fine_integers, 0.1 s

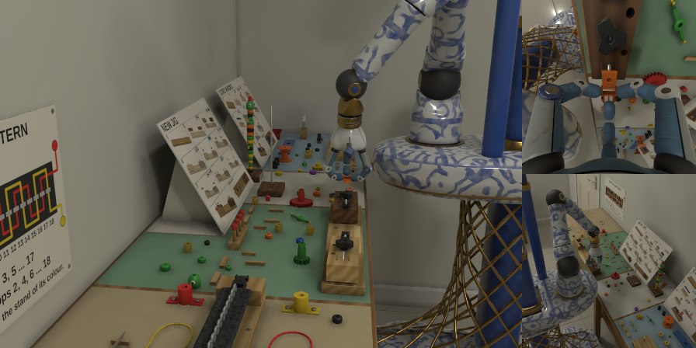R 299 189 94, 1 -20 -98, 88 -46 11, 21, tips 0 -21 133, 17 11 133, -13 8 130. Base. Camera 300 1599 503, 15 -95 -27, -99 -15 -1
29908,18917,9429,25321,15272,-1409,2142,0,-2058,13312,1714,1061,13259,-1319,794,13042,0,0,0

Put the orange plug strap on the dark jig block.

29898,18898,9014,25150,15185,-1688,634,0,-1666,13103,1293,507,12901,-1398,795,13054,-2,9,1
